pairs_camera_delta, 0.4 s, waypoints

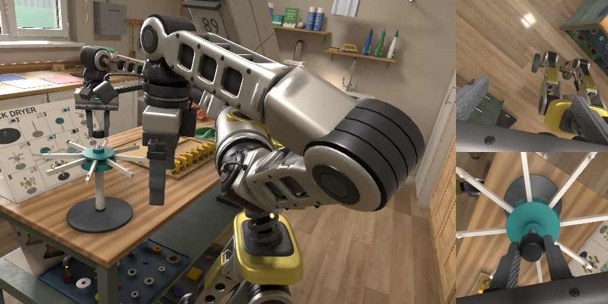R -376 -57 961, -11 92 37, -96 0 -28, 31. L -103 41 523, -11 92 37, -4 -38 93, 110. Base. Camera 631, 11 -92 -37

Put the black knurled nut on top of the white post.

R: position x=-3 y=+10 z=+2 rotation rx=+0.1 ry=-4.9 rz=-1.8 grip=-10 | L: position x=+0 y=+0 z=+0 | base forward=+0 left=+0 turn_left=+0.0
